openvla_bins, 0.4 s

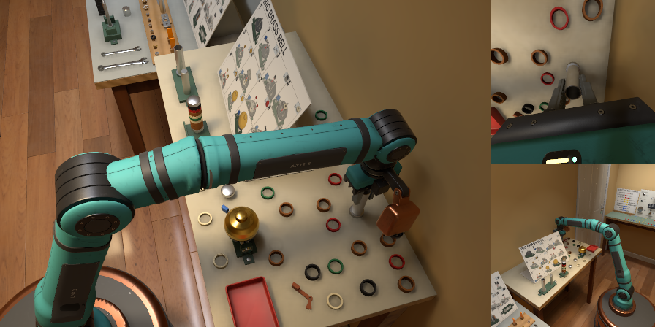R 275 77 1030, 0 58 82, 92 -31 22, 26. Camera 959, 0 -58 -81

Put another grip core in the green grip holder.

111 109 101 128 119 116 0
